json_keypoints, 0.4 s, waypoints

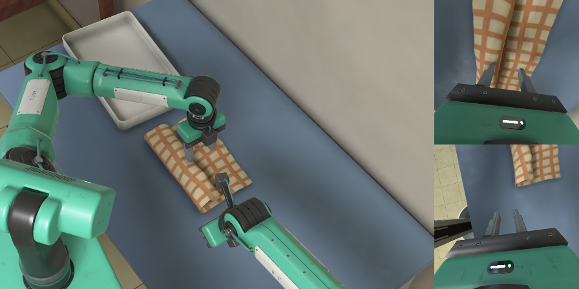R 421 111 126, -6 49 -87, 99 12 0, 29. L 513 352 55, -1 -1 -100, 99 13 -1, 54. Camera 10 -555 1503, 31 50 -81, 88 -47 4
{"right": {"points": [428.8, 51.8, 230.3, 396.7, 108.0, 126.2, 445.6, 114.1, 126.1]}, "left": {"points": [513.7, 353.2, 174.7, 549.8, 357.2, 54.4, 476.3, 347.5, 54.9]}}

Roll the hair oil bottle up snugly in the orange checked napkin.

{"right": {"points": [430.1, 53.0, 229.6, 397.8, 109.1, 125.6, 446.8, 115.2, 125.4]}, "left": {"points": [508.7, 354.4, 192.0, 542.3, 358.2, 72.2, 476.8, 349.5, 71.8]}}
